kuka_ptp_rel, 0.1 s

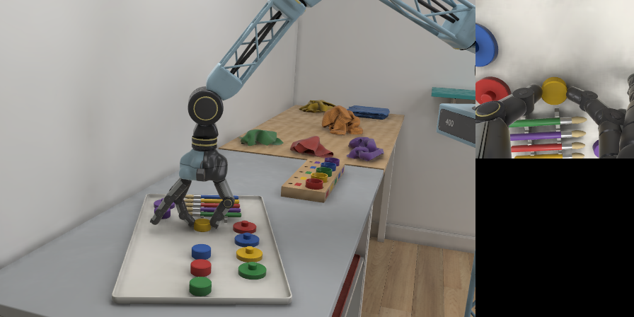R joints 1 57 -3 86 4 37 8, 812 -37 32, 0 0 -100, 97 -25 0, 34, tips 0 -30 176, 30 110 169, 0 27 177, -30 110 169. Torso joints 553. Base. Camera 962 1182 510, -18 -95 -25, -98 18 4

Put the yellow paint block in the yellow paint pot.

PTP_REL {A1 -0.02, A2 -0.35, A3 -0.02, A4 0.13, A5 -0.01, A6 0.19, A7 0.02}
GRIP(19.2)
SET_index({index_x 0.0, index_y -2.4, index_z 0.6})
SET_ring({ring_x 0.0, ring_y -1.4, ring_z 0.6})
